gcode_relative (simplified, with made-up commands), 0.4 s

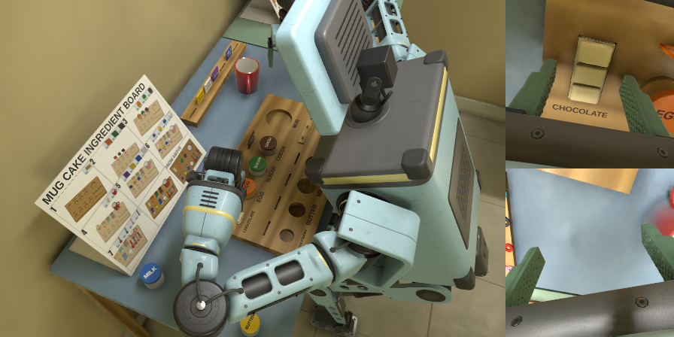R 412 -310 146, 0 0 -100, 89 45 0, 98. L 395 200 52, 2 0 -100, -3 -100 0, 64. Base. Camera 143 640 941, 22 -54 -81, -93 -37 -1

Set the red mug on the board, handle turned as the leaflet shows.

T1 G91 G1 X70.7 Y3.3 Z-7.0
T2 G91 G1 X4.1 Y44.8 Z54.9 A0.0 B-0.2 C-8.0 S64.3
